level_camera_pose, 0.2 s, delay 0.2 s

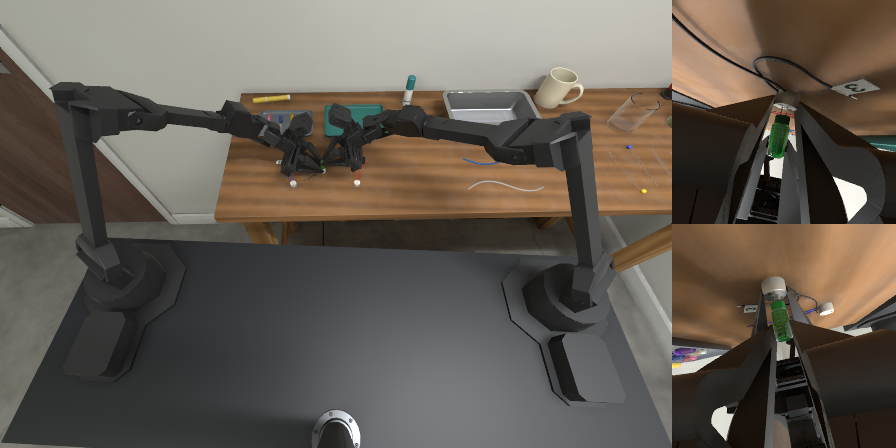R -31 596 546, -78 62 -2, 3 0 -100, 11. L -42 622 547, 78 61 -10, 12 0 99, 16. Camera 640, 0 86 50, 100 0 0
R492649387422562498503500400011 L490656387578561490512500599016

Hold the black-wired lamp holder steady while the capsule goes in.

R492649386422562498503500400001 L490656387578561490512500599006
